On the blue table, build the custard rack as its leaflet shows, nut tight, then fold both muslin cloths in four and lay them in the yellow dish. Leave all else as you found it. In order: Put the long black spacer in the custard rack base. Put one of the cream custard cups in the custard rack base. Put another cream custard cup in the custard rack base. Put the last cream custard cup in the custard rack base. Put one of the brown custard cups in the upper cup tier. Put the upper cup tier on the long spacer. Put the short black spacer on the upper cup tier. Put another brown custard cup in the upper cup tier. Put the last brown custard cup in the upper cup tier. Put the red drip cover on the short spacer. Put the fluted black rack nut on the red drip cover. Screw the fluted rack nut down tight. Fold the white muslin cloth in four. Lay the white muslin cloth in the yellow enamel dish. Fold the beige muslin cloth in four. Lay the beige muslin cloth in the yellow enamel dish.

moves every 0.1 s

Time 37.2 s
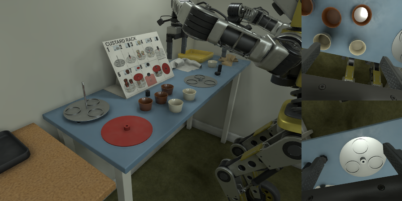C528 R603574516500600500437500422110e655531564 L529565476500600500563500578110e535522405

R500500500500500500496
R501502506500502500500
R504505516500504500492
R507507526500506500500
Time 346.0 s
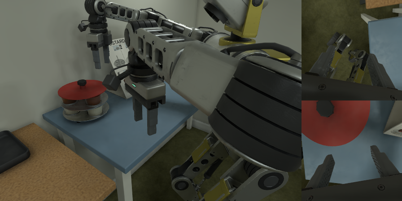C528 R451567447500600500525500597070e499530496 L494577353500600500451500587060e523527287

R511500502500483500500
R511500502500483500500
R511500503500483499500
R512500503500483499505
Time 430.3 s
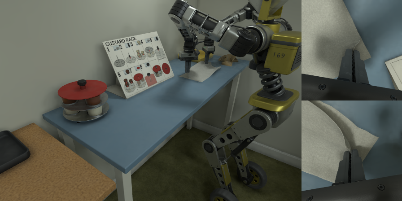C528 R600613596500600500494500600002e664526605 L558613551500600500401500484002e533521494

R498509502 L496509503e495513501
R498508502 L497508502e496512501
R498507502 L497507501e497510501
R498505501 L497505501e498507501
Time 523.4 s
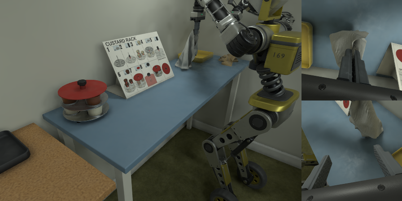C528 R620552598432564466456500590079e721542595 L575560584500600500435500424003e564503513

L512521492
L513520491
L514520490
L514520490
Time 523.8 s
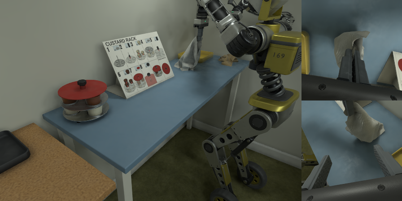C528 R619552598432564466455500590079e721542595 L581569580500600500435500424003e563502511

L514520490
L513520491
L513519491
L514520490
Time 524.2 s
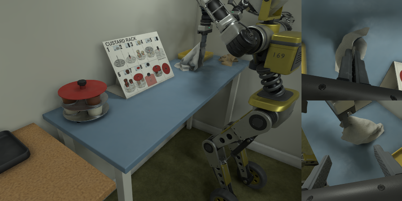C528 R619552598432565466455500590079e721542595 L587578576500600500435500424003e563502511

L514520490
L514519490
L514519490
L514519489
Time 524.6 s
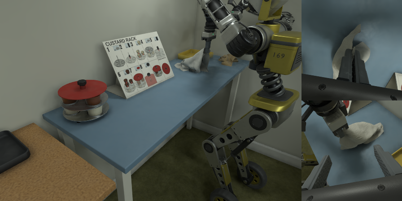C528 R619552598432565466455500590079e721542595 L593587571500600500435500424003e564502512

L515518489
L516517489
L516517488
L516516488
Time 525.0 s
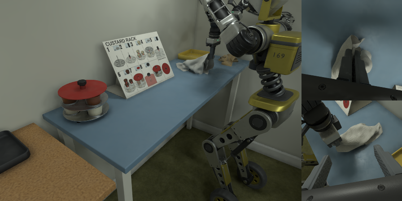C528 R620552598432565466455500590079e721542595 L600595566500600500435500424003e567502514

L517515488
L517515488
L518515487
L517515487e506505507
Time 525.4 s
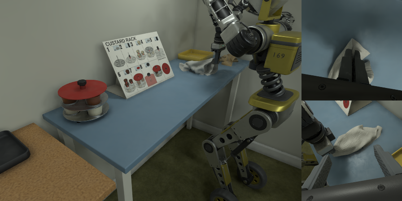C528 R619552598432565466455500590079e721542595 L607602560500600500435500424003e572502516

L517514488e501509508
L516513489500500500500e500510508
L514511491e500510508
L511509493e499508506
